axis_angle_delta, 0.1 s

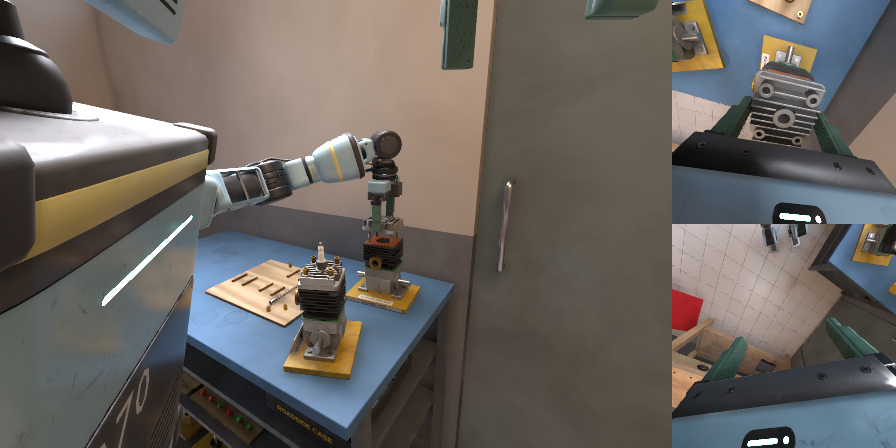R 358 -75 533, 0 0 -100, 0 100 0, 110. L 473 576 223, -2 1 -100, 61 79 0, 84. Base. Camera 236 -255 489, 12 95 -30, 99 -14 -4

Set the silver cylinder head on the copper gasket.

right position: 0.0 0.0 0.0
left position: 0.0 0.0 -0.4; rotation: 0.29 -0.94 -0.20 0.1; gripper: 7.5
base: 0.0 0.0 0.0
